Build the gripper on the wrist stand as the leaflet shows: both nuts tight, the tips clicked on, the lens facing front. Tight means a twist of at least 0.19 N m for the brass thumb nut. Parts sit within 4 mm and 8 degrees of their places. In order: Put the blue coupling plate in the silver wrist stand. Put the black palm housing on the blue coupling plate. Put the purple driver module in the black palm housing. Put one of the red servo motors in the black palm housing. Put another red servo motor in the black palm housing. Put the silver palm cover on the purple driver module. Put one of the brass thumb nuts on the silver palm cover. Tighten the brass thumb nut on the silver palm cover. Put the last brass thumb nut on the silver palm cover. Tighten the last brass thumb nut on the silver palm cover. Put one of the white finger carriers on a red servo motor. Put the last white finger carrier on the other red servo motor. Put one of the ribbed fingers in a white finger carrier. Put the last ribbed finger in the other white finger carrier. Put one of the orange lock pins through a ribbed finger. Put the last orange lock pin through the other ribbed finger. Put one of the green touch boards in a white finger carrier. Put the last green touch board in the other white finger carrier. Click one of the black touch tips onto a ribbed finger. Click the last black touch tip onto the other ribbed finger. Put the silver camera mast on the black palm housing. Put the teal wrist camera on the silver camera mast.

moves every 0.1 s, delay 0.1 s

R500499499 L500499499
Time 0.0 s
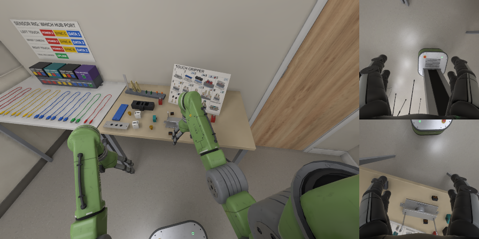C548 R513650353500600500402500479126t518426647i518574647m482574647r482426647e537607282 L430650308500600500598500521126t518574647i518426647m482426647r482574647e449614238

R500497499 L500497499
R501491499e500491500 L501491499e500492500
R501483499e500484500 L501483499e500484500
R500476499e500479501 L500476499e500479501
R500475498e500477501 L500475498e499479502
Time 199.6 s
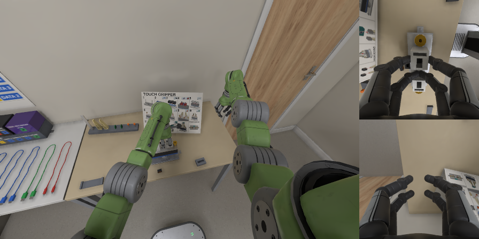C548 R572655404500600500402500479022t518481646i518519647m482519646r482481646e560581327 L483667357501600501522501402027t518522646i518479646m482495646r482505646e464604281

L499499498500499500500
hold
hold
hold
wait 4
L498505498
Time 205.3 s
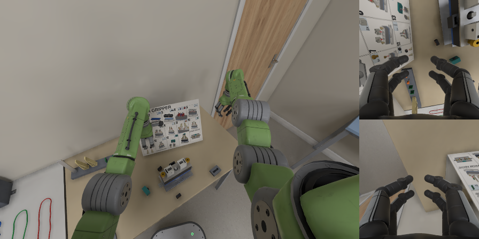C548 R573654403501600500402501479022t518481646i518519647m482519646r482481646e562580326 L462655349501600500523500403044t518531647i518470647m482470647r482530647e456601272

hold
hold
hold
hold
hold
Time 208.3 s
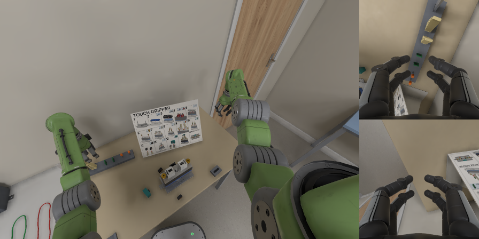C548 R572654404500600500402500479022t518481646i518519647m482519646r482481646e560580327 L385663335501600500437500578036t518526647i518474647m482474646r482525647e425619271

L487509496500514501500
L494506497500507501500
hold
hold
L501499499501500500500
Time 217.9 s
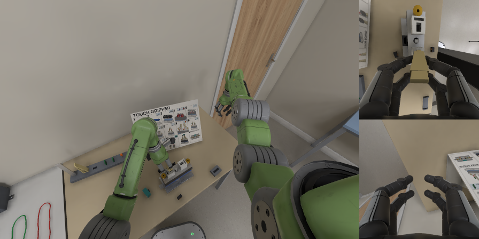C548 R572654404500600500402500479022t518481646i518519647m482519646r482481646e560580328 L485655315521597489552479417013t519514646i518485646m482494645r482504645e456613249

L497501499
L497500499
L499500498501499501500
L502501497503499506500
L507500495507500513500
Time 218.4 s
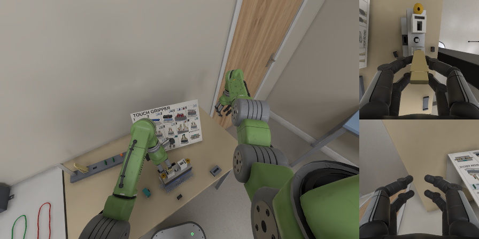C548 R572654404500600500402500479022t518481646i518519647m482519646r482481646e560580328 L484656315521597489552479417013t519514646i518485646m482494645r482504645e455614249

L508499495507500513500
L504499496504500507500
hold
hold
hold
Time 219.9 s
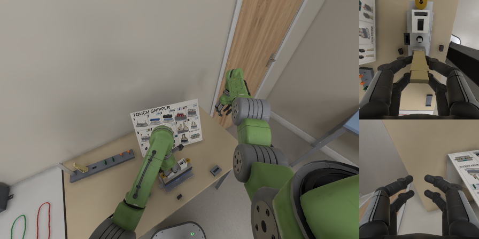C548 R572653404500600500402500479022t518481646i518519647m482519646r482481646e560579328 L487660314500600499554499416013t519514646i518485646m482494645r482504645e458618246

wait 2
Lt500490496i500516494m500516492r500484492
Lt500501500i500501500m500501500r500499500
Li500499500m500499500r500501500
Lt500501500i500499500m500499500r500501500
Lt500501499i500499499m500499499r500501499
Lt500502499i500498499m500498499r500502499
Lt500509500i500491500m500487500r500513500
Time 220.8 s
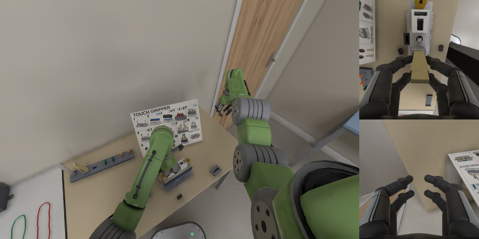C548 R572653404500600500402500479022t518481646i518519647m482519646r482481646e560579328 L487660314500600499554499416019t519517646i518482646m482491646r482507646e458618246

Lt500509501i500489501m500486501r500516501
Lt500505501i500493501m500488501r500514501
Lt500500501i500499501
Li500503500
Lt500499500i500503500
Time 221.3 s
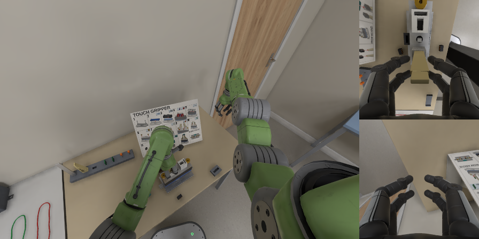C548 R572653404500600500402500479022t518481646i518519647m482519646r482481646e560579328 L487660314500600499554499416035t519525647i518474647m482477647r482523647e458618246

hold
hold
L498488499500501500500
L495477500500505500500t500502500i500498500m500498500r500502500
L480480505500518501500
L464489510500531502500m500498500r500502500
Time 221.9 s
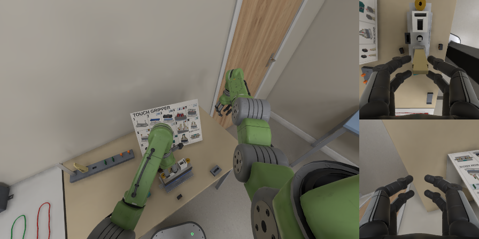C548 R572653404500600500402500479022t518481646i518519647m482519646r482481646e560579328 L487655314500600499552499414032t519524647i518476646m482476647r482524647e458615246

L455500512500538502500
Re500499501 L453509513500541502500e492510506
Re500498501 L453515513499542503500e492509506
Re500498501 L453517513499541503500e492509507
Re500498501 L453517512499541503500e491508507
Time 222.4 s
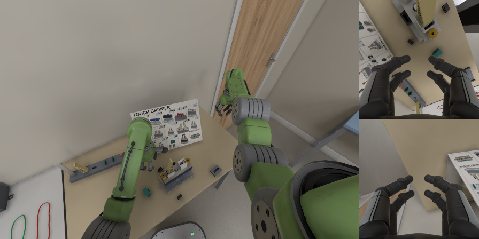C548 R572653404500600500402500479022t518481646i518519647m482519646r482481646e560578328 L464656321497600499485499401036t519526647i518474647m482474647r482526647e454618249

Re500498501 L452515511499542503500e491509508
Re500504501 L450513510499542502500e495506504
L449512509499541502500
L447510507498541502500
L446507506498542501500
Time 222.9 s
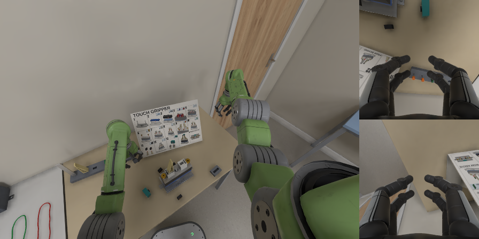C548 R572654404500600500402500479022t518481646i518519647m482519646r482481646e560580328 L438665328494600500420495440036t519526647i518474647m482474647r482526647e449622253

L445504504498542500500
L444501502498541500500
L443498499499540500500
L443496498499539500500
L444495498499539499500
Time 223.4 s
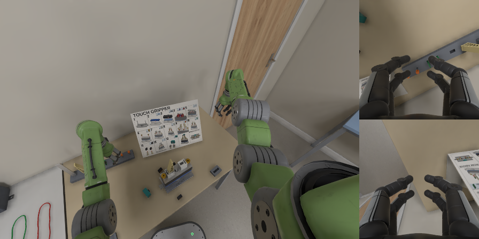C548 R572654404500600500402500479022t518481646i518519647m482519646r482481646e560580327 L408667330495600501401495514036t519526647i518474647m482474647r482526647e439626260

L444495497499539499500
L445495497499538499500
L448495498499536499500
L457497498500529499500
L468498498501522500500
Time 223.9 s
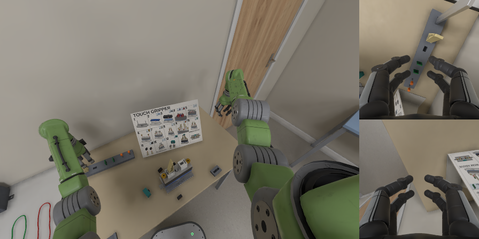C548 R572654404500600500402500479022t518481646i518519647m482519646r482481646e560580327 L379665329500600500434500575036t519526647i518474647m482474647r482526647e422623269

L478502499501516501500
L486505499501511501500
L493504499
L498501499500501500500
hold
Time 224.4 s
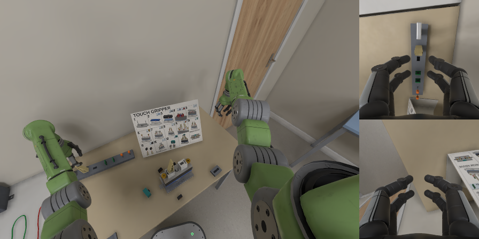C548 R572654404500600500402500479022t518481646i518519647m482519646r482481646e561580327 L367667329501600500457500590036t519526647i518474647m482474647r482526647e416622271

Le500507502
hold
hold
L502509498t500497500i500503500m500503500r500497500
L503519497t500496499i500504499m500505499r500495499
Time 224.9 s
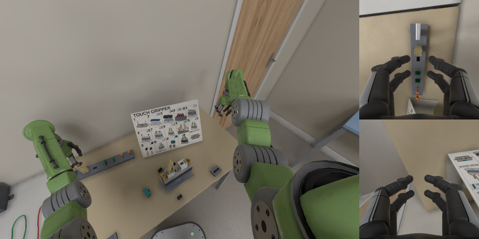C548 R572654404500600500402500479022t518481646i518519647m482519646r482481646e561580327 L367667329501600500457500590036t519526647i518474647m482474647r482526647e415623271

L502524497500500501500t500491497i500513496m500513496r500487496
L501524499t500498499i500503499m500503499r500497499
L501523499t500502501i500497501m500497501r500503501
L500520499i500495502m500498502r500502502
L500514499m500502501r500498501
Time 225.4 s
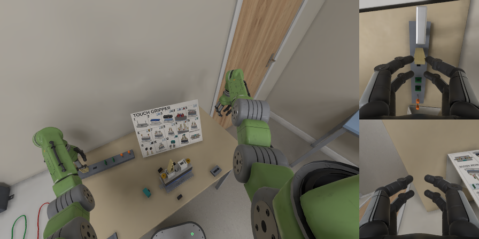C548 R572654404500600500402500479022t518481646i518519647m482519646r482481646e560580327 L368679329500600500457500590025t519521646i518480645m482480645r482520645e417627270

L501507499i500499501
L501502498m500504500r500496500
Lm500504500r500496500
Lm500504500r500496500
Lm500504500r500496500
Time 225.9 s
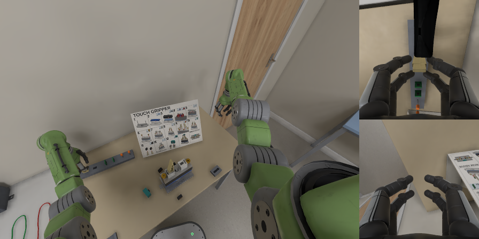C548 R572654404500600500402500479022t518481646i518519647m482519646r482481646e560580327 L368684328500600500457500590029t519523646i518477647m482484646r482516646e417628269

Lm500504500r500496500
Lm500504500r500496500
Lm500504500r500496500
Lm500505500r500496500
Lm500505500r500496500
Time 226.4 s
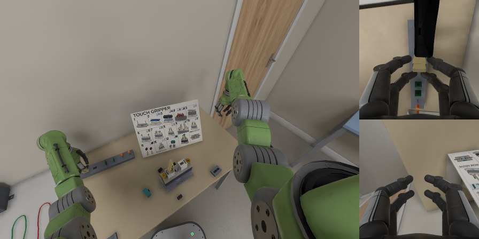C548 R572654404500600500402500479022t518481646i518519647m482519646r482481646e561580327 L368684328500600500457500590029t519523646i518477647m482489646r482511646e417628269

Lm500505500r500496500
Lt500499500i500502500m500501500r500499500
Lt500491497i500514495m500512494r500488494
Lt500498500i500502500m500503500r500497500
Lt500497501i500503501
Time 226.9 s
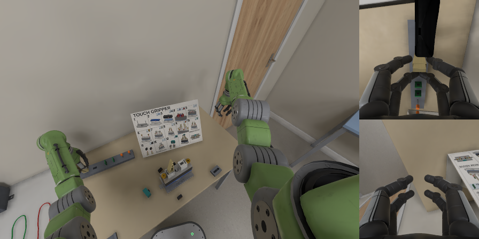C548 R572654404500600500402500479022t518481646i518519647m482519646r482481646e560580327 L368684328500600500457500590023t519520646i518481646m482494646r482507646e417628269

Lt500497499i500505499m500508496r500492496
L500498499t500486495i500521492m500522488r500478488
L500490499t500479490i500530484m500532479r500468480
L500481499t500479490i500529485m500532479r500468480
L501477499r500469480
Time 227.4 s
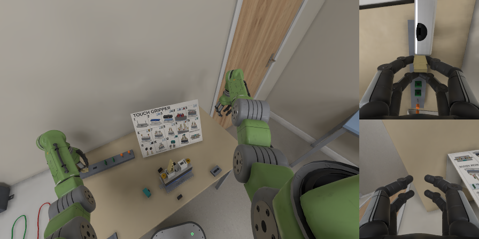C548 R572654404500600500402500479022t518481646i518519647m482519646r482481646e561580327 L368682329500600500457500590015t519517646i518485645m482495646r482505646e417628269

L501479499
L500486499
hold
hold
hold
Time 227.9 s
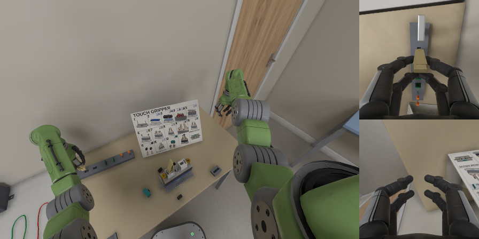C548 R572654404500600500402500479022t518481646i518519647m482519646r482481646e560580327 L368674329500600500457500590015t519516645i518485645m482495646r482505646e417626270

hold
hold
L502499499
hold
hold
hold
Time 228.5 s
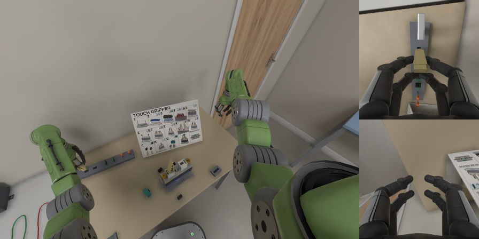C548 R572654404500600500402500479022t518481646i518519647m482519646r482481646e560580327 L368674329500600500457500590015t519516645i518485645m482495646r482505646e417626270

L509492499500501500500e503503500
L520486500e509504499
L535484501500501501500e516506499
L546483502499501501500
L552485502499502501500
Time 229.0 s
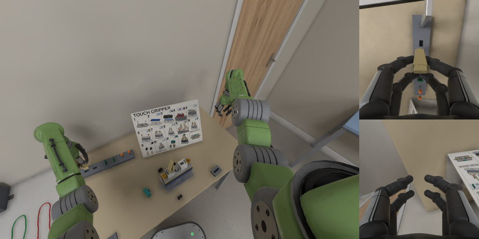C548 R573654404500600500402501479022t518481646i518519647m482519646r482481646e561580327 L376670329499600500458499591015t519516645i518485645m482495646r482505646e422628269

L554486503
L553487503499501500500
L553487503499502500500
L553488503499502500500
L553488502499502500500
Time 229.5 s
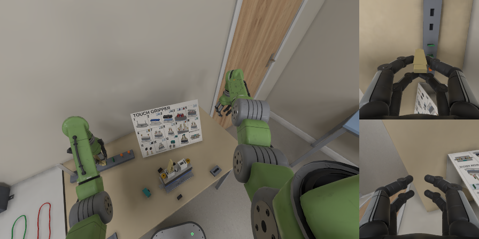C548 R572654404500600500402500479022t518481646i518519647m482519646r482481646e560580327 L404662331496600500461499592015t519516645i518485645m482495646r482505646e435628265

L553487502
L553487503499501500500
L553488503499502501500
L553488502499502501500
L553487502499501500500
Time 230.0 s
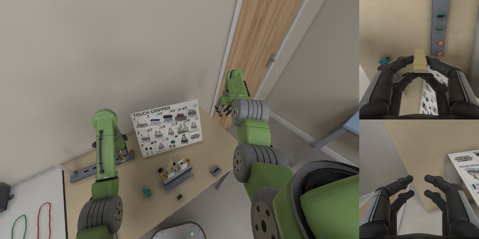C548 R572654404500600500402500479022t518481646i518519647m482519646r482481646e560580328 L432656333494600499464499593015t519516645i518485645m482495646r482505646e446621262

L552487502499501500500
L552487502499502500500
L552487502
L552488501500501500500
L552489500500500500500
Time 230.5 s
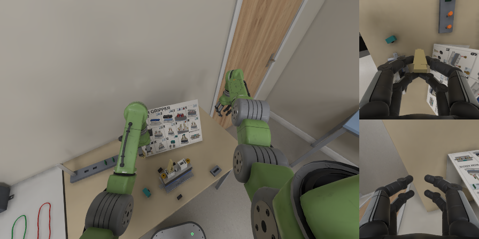C548 R572654404500600500402500479022t518481646i518519647m482519646r482481646e560580327 L461649335492600498466500594015t519516645i518485645m482495646r482505646e456612264

L552490497500498499500
L551491494501496498500
L551494490502493497500
L549497486503491495500
L543500483503490495500
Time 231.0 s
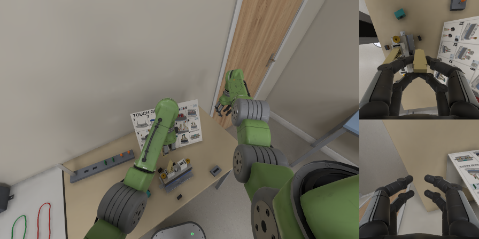C548 R572654404500600500402500479022t518481646i518519647m482519646r482481646e560580327 L490644333493600498460499592015t519516645i518485645m482495646r482505646e466605265

L535503483502490495500
L523507488502492496500e504502494
L512509493501495497500e501503497
L505506496e500503499
L501502498e500502502
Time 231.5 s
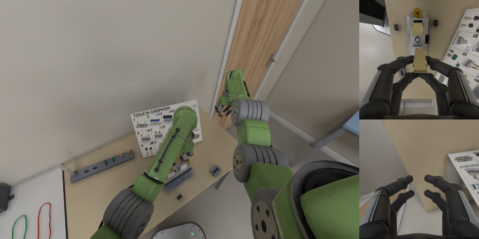C548 R572654404500600500402500479022t518481646i518519647m482519646r482481646e560580328 L507648327500600502447498585015t519516645i518485645m482495646r482505646e469606262

Le500500501
hold
hold
hold
hold
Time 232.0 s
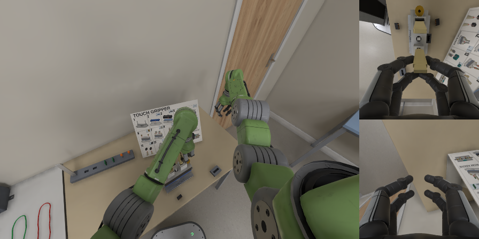C548 R572654404500600500402500479022t518481646i518519647m482519646r482481646e560580327 L507648327500600502446499584015t519516645i518485645m482495646r482505646e470607261

L498499499
L497499499
hold
hold
hold
L499500501496500500500
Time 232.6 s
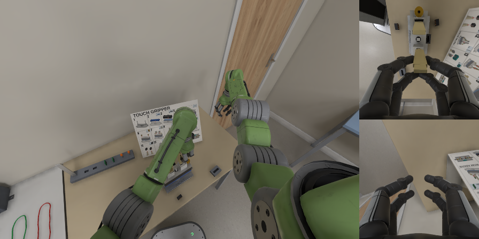C548 R572654404500600500402500479022t518481646i518519647m482519646r482481646e560580327 L507648327500600502446499584015t519516645i518485645m482495646r482505646e469606261

L499501504492500499500
L500502506489499499500
L500502507488499499500
L499501506489499499500
L499501504491500499500
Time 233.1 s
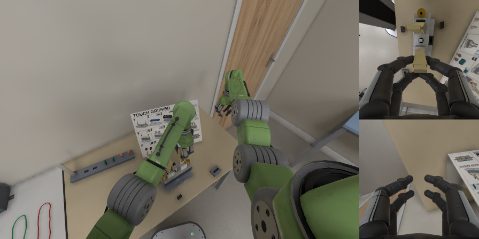C548 R572654404500600500402500479022t518481646i518519647m482519646r482481646e560580327 L507649329501599484446514583015t519516645i518485645m482495646r482505646e471600270

L499501501
L499501499
L499501499
L500500500
L500500500501500500500
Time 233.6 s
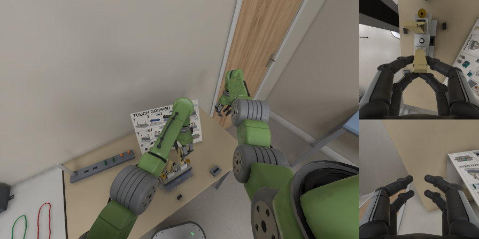C548 R572654404500600500402500479022t518481646i518519647m482519646r482481646e560580327 L507650331502598478446520582015t519516645i518485645m482495646r482505646e473597275

L500501497504500500500
L499502490511500500500
L499500485516500500500
L499498487512500500500
hold
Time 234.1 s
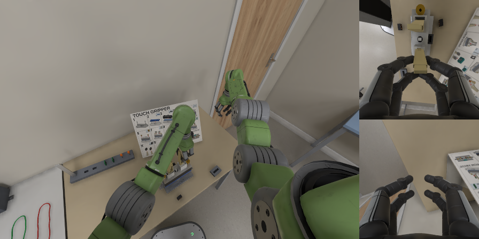C548 R572654404500600500402500479022t518481646i518519647m482519646r482481646e560580327 L507651327502600495446506584015t519516645i518485645m482495646r482505646e470604265

hold
hold
hold
hold
L499503496502500500500
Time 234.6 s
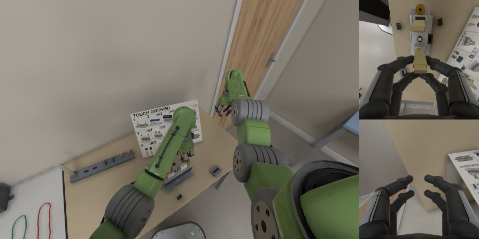C548 R572655404500600500402500479022t518481646i518519647m482519646r482481646e560580327 L507651327502600496446504584015t519516645i518485645m482495646r482505646e470606263

L499508494504500500500
L499510494504500500500
L499508496504500500500
L499505498
hold
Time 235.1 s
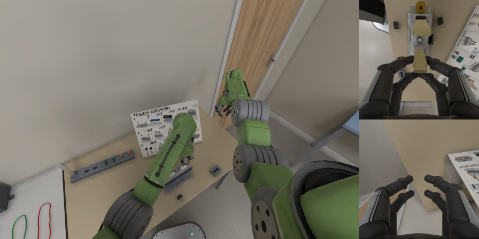C548 R572654404500600500402500479022t518481646i518519647m482519646r482481646e560580328 L507655326502600502446499584015t519516645i518485645m482495646r482505646e469610260

L499500499
hold
Lt500484493i500522490m500525485r500476486
Lt500495498i500508497m500509496r500491496
Lt500501500i500499500m500499500r500501500
Lt500501500i500499500m500499500r500501500
Lt500501500i500499500m500499500r500501500
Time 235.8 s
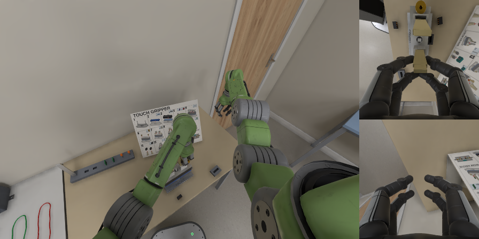C548 R572654404500600500402500479022t518481646i518519647m482519646r482481646e560580328 L507655326502600502446499584017t519517645i518484646m482494647r482506646e469611260

Lt500502500i500498500m500498500r500501500
Lt500506500i500495500m500494499r500506499
Lt500509501i500491501m500486500r500515500
Lt500506501i500494501m500485500r500515500
Li500498500
